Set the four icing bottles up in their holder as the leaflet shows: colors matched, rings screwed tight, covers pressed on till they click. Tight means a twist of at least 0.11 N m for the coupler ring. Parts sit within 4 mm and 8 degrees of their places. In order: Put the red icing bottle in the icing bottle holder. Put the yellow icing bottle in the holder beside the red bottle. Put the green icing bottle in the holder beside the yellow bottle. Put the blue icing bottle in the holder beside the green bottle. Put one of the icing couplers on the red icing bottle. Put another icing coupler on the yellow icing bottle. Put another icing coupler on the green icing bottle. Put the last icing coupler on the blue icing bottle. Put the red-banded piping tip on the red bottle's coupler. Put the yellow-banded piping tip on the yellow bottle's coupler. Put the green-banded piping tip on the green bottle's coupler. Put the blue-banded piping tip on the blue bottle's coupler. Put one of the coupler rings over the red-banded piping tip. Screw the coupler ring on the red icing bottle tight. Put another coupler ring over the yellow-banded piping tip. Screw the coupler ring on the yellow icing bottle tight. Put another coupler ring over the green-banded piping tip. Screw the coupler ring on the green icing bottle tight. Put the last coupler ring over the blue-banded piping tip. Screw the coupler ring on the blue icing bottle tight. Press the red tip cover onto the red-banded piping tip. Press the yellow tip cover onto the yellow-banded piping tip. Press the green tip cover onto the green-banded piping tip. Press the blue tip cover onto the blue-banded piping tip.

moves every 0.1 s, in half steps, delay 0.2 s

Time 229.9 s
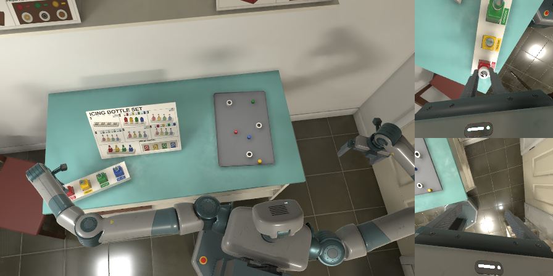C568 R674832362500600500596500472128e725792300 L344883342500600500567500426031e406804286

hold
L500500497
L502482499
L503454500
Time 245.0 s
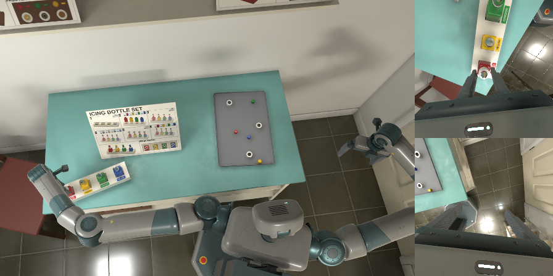C568 R674832362500600500596500472128e725791300 L344886342500600500573500432041e406805286

hold
L502498499500498500485
hold
hold
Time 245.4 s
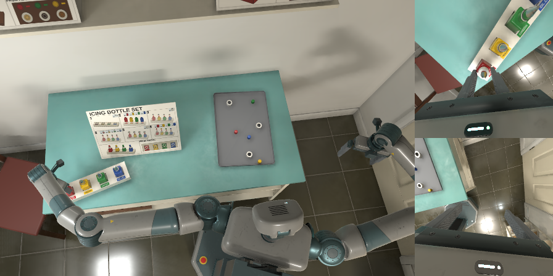C568 R674832362500600500596500472128e725792300 L344886342500600500591500459041e406804286

hold
L500496497500524500493
L500498497502566499504
L500498497502606499500e499516496
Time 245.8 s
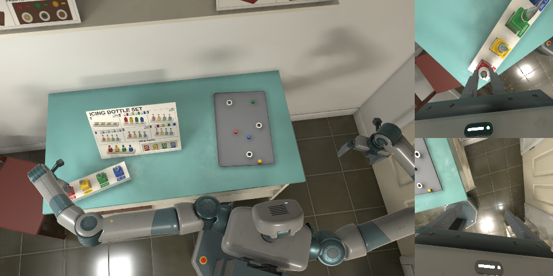C568 R674832362500600500596500472128e725792300 L344886342500600500590500456031e406804286

L502498499501628502500
L502498499501634502500
L502498499500636500500e499518496
L502498499500636500500
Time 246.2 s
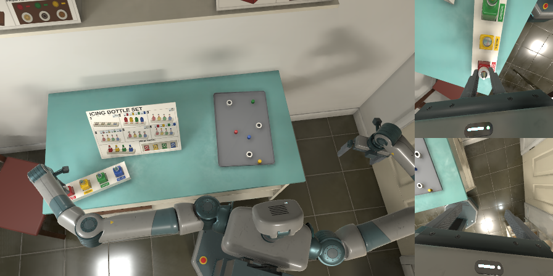C568 R674832362500600500596500472128e725792300 L344886342500600500552500415031e406806286

L502498499502636499500
L502498499502636499500
L502498499502636499500e499514498
L502498499500636500500
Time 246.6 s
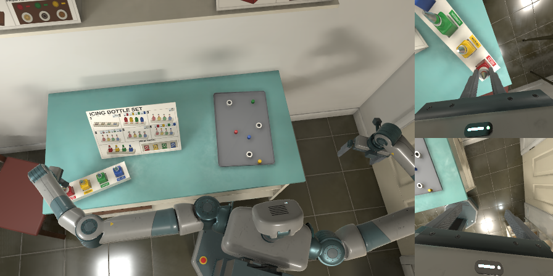C568 R674832362500600500596500472128e725792300 L344886342500600500465500406031e406808285

L502498499502636499500e501520494
L502498499502636499500
L503498498502636499500
L503498498500636500500
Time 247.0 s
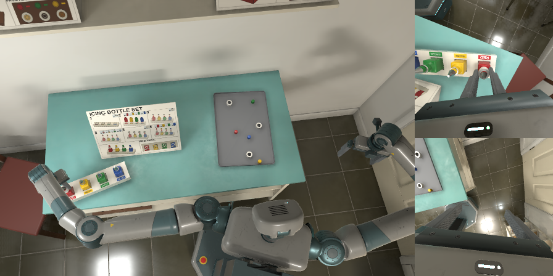C568 R674832362500600500596500472128e725792300 L344886342500600500413500451031e406810284

L503498498500636500500e499512498
L502498499499636498500
L502498499499636498500
L502498499499636498500e501508502
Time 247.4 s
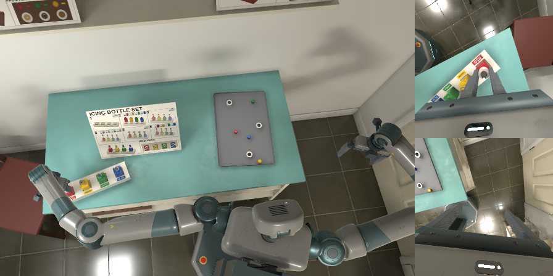C568 R674832362500600500596500472128e725792300 L344886342499600500404499528031e406811283

L503498498502638499500
L502498496502638499500
L502498496499636498500e498510504
L500498497500612500500
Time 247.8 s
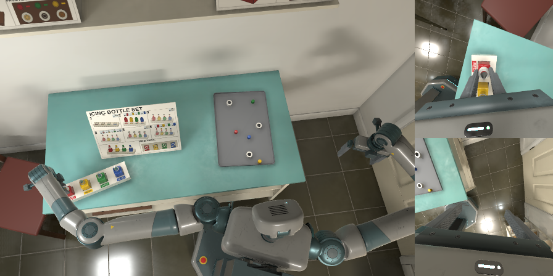C568 R674832362500600500596500472128e725792300 L344887342500600500454500589031e405813284

L502498499500570500500
hold
hold
hold
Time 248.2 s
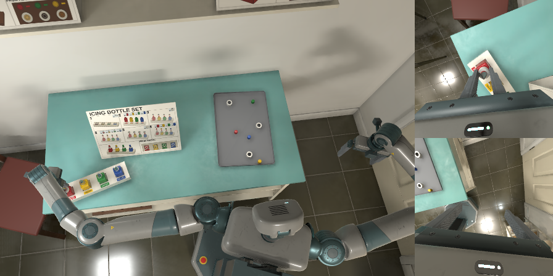C568 R674832362500600500596500472128e725791300 L344887342500600500509500600032e405814283

L502498499500504500500
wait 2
L500498497500512500500
L500498497500518500500
L500498497500518500500
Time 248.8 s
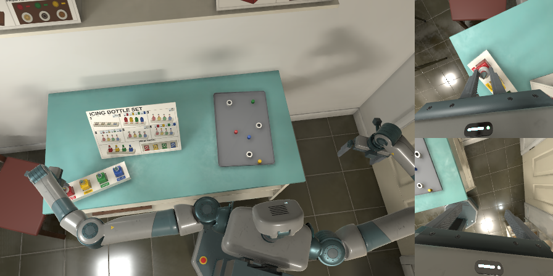C568 R674832362500600500596500472128e725791300 L344887342500600500512500599031e405814284

hold
hold
hold
L502498499500502500511
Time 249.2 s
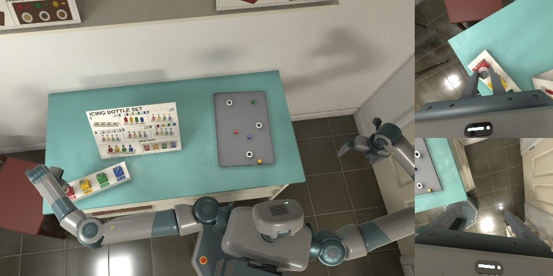C568 R674832362500600500596500472128e725791300 L344887342500600500519500598031e405814284

hold
hold
hold
L502494496
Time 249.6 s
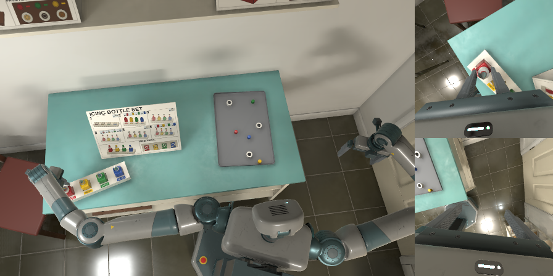C568 R674832362500600500596500472128e725791300 L344887342500600500520500598042e405814284

L502480496
L500458497
L502428499
L507408502e504468499
L531406512500496500500e506468491
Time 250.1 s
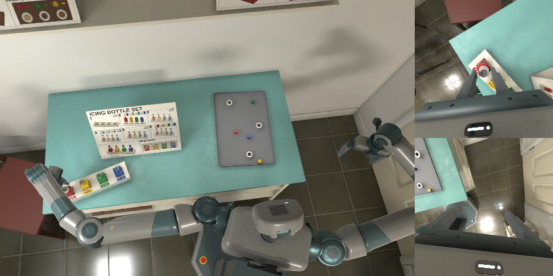C568 R673832362500600500596500472128e725791300 L344881342500600500520500598042e406811284

L559422526500494500500e507472482
L597448543500486500500e509480471
L626474556500480500500e509486468
L646494563500472500500e507494475
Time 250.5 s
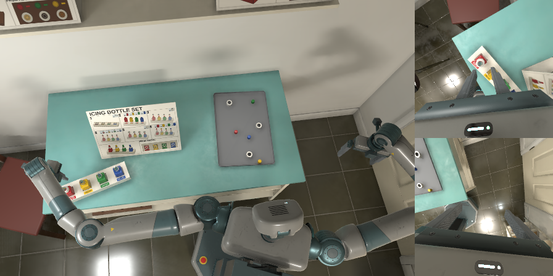C568 R674832362500600500596500472128e725792300 L350868345500600500518500598042e406807282

L658508565502470499500e504498485
L659514564500468497500e500502497
L662518561500466497500e497502510
L662518561500466497500e494504522
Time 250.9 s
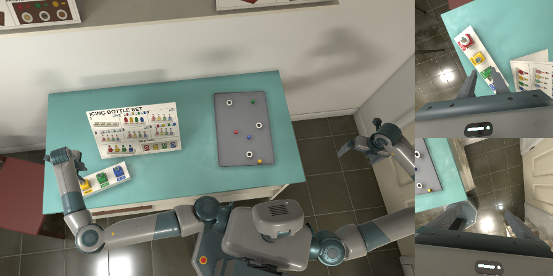C568 R674832362500600500596500472128e725792300 L373867356499600500503500600042e407805278

L664518557502466496500
L665518555502466496500
L665518552500466497500
L667518551500468497500e488508568
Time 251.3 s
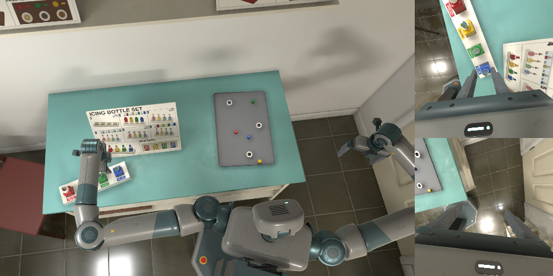C568 R674832362500600500596500472128e725791300 L400871366499600500483500599042e407805281

L667518548500468497500e488516581
L668518545502466499500e489520593
L667518541502466499500e494522609
L669518539500466497500
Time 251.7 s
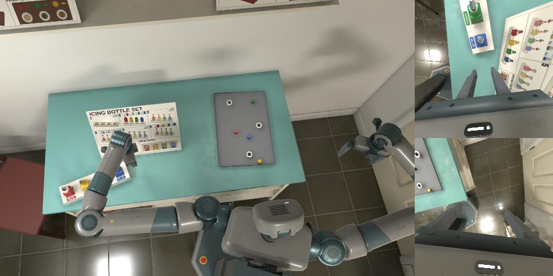C568 R674832362500600500596500472128e725792300 L428874375499600500464500593042e405806291

L669518537500468497500
L669518534500466497500
L670518531500466497500
L670518528500466497500
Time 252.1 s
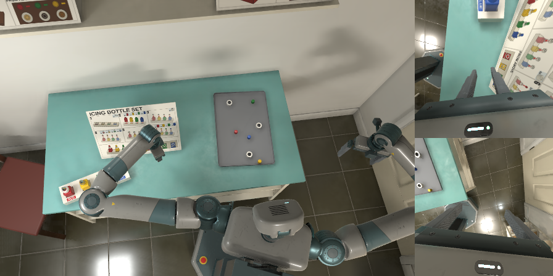C568 R674832362500600500596500472128e725792300 L456877382499600500447500585042e404810311

L669518524502468499500
L670518521502468499500e578560683
L670518518502468499500e597554682
L671516515500466497500
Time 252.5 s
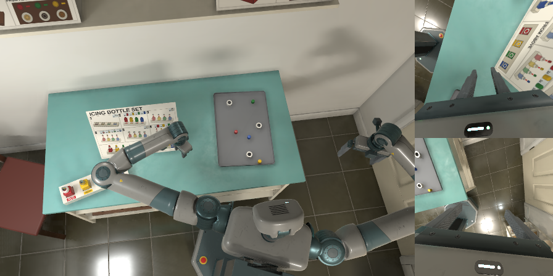C568 R674832362500600500596500472128e725791300 L488881387499600500430500571042e414821348

L671518513500466497500
L670518511500466500500
L670518508500466500500
L671516505500468500500e664536627
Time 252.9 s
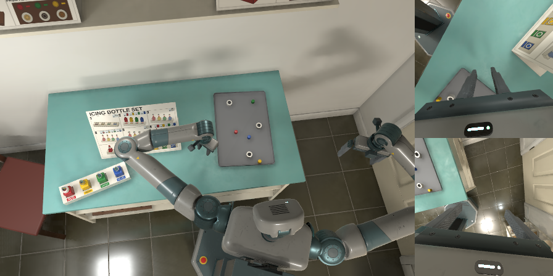C568 R674832362500600500596500472128e725791300 L517884390500600500417500556042e435830377

L670516504502468499500
L667518501502470499500e665518592
L662522497502474499500e663502576
L644528496500482497500e645502555
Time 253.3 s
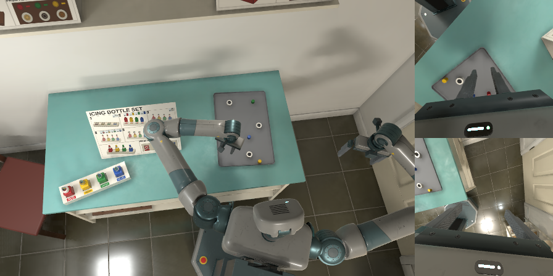C568 R674832362500600500596500472128e725791300 L543887391499600500409499541042e456834393

L616532496502488499500e615510537
L576536496
L543534498
L519524499
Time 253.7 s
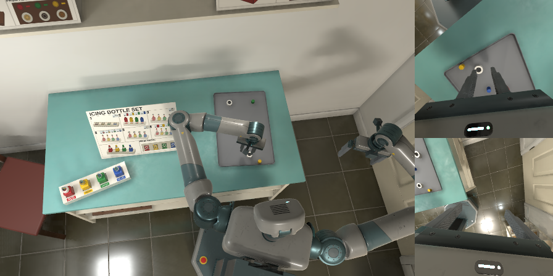C568 R674832362500600500596500472128e725791300 L567892391499600500405499531042e482835404

L506512498500500497500
hold
hold
hold
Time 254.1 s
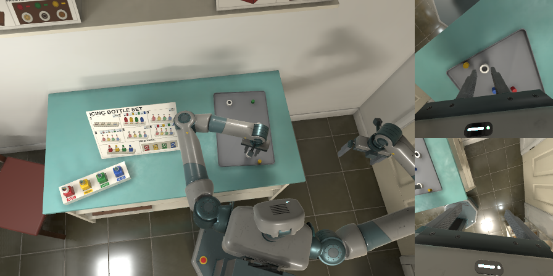C568 R674832362500600500596500472128e725791300 L571896391500600500405500530042e488839405

hold
L497498500
L494498499
hold
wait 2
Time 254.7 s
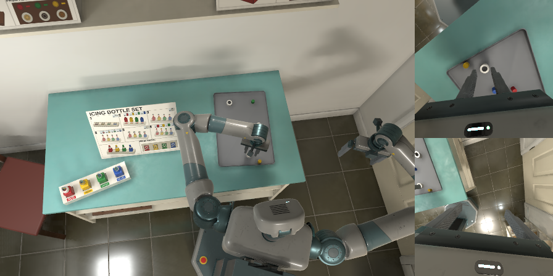C568 R674832362500600500596500472128e725791300 L571896391500600500405500530042e488839405

hold
L497516500
L498532501
L496548501
L497550500
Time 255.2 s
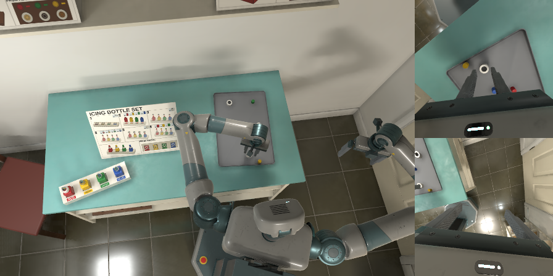C568 R674832362500600500596500472128e725791300 L570897391500600500405500530042e487839405

L497544500
L499530498
L499516498
hold
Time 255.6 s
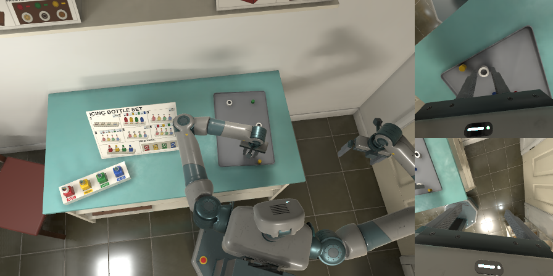C568 R674832362500600500596500472128e725791300 L570905391500600500405500530042e487844404

hold
L497500500500500500484
hold
hold
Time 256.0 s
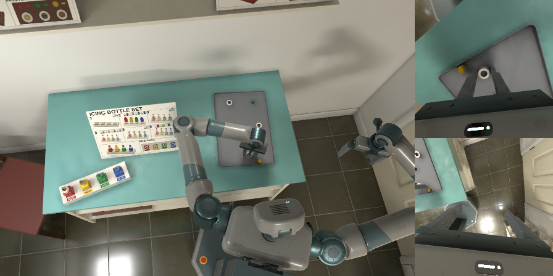C568 R674832362500600500596500472128e725791300 L570907391500600500405500530037e486845403

hold
L499496498502500499493
L499482498502500499504
L493462498500498500500
L471438501500494500500
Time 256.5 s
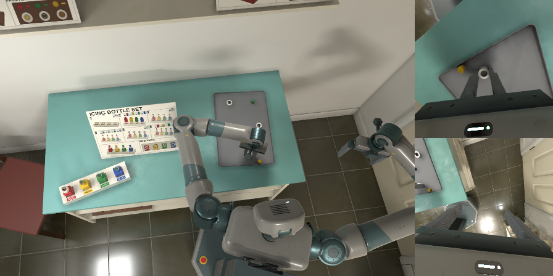C568 R674832362500600500596500472128e725791300 L570907391500600500405500530031e486845403

L442426503500488500500
L409430505500478500500
L382442505498468501500
L366458504498460501500e367462452
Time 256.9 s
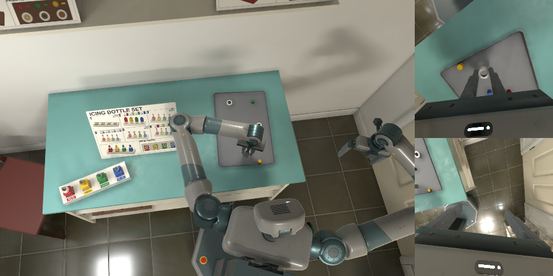C568 R674832362500600500596500472128e725791300 L565897392500600501403500526031e483840403

L360468502498454501500
L358476500500452500500
L357478499500452500500
L356480497498452501500
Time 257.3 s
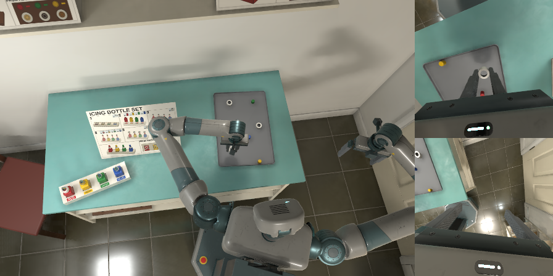C568 R674832362500600500596500472128e725791300 L542890393500600500400500503031e461834396

L356480494498452501500
L357480491498452501500
L357480489500452503500
L359480488501452502500
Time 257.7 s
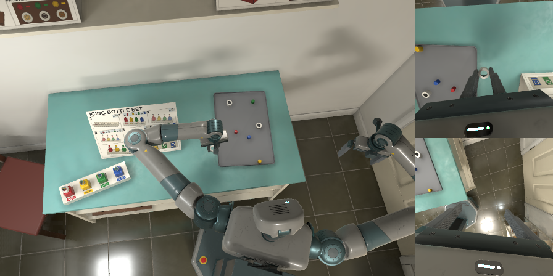C568 R674832362500600500596500472128e725791300 L518887392501600500403501475031e437829380

L359480485501452502500
L360478482500452500500
L359478480500452500500
L359478478498452501500
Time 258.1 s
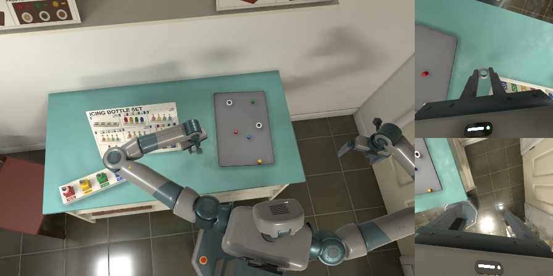C568 R674832362500600500596500472128e725791300 L494884390501600500414501448031e419823357

L359480475500452503500
L361478474500452503500e464470370
L361478471501452502500
L363480470500452500500
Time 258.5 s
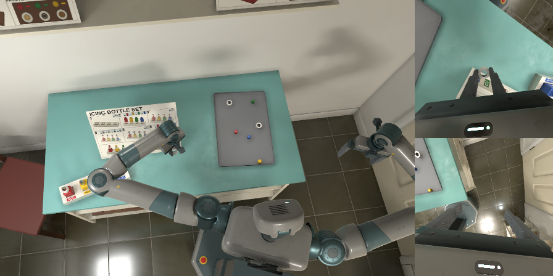C568 R674832362500600500596500472128e725792300 L470880387501600500432500426031e408816332

L362480465500452500500
L364480464500452503500
L363478462500452503500
L363478460500452503500e503486413
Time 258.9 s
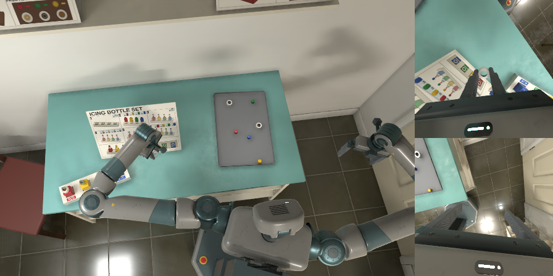C568 R674832362500600500596500472128e725791300 L447877382501600500456500410031e404811310

L363478457501452502500
L365480453501452502500
L367480452500452503500
L368480449500452503500e510486446
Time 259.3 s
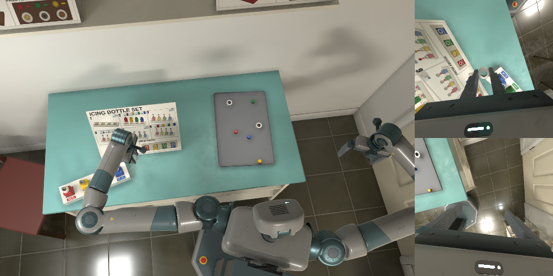C568 R674832362500600500596500472128e725791300 L423874376501600500483500401031e404808294

L369478448500452503500e508494454
L368478446501450502500
L370480445500452500500
L369482440498454501500
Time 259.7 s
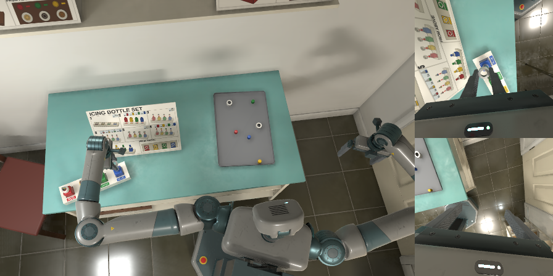C568 R674832362500600500596500472128e725792300 L401871367501600500511500401031e406806283

L373484440500460503500e504496485
L383492442500470503500
L398504449500480503500
L425516463
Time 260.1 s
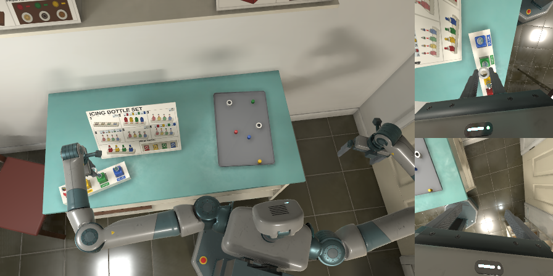C568 R674832362500600500596500472128e725791300 L378868358501600500537500407031e407804279

L455522476
L482518489
L494508495
hold
